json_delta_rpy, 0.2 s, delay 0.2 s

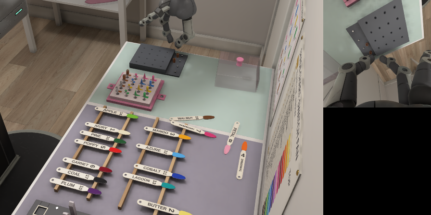R 578 292 66, -7 4 -100, -87 49 8, 13, tips 0 -19 176, 30 122 159, 0 17 178, -30 124 157. Base. Camera 799 -741 739, -18 71 -68, 96 26 3

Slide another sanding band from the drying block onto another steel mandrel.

{"arm": {"position": {"x": 0.1, "y": -0.5, "z": -7.9}}}
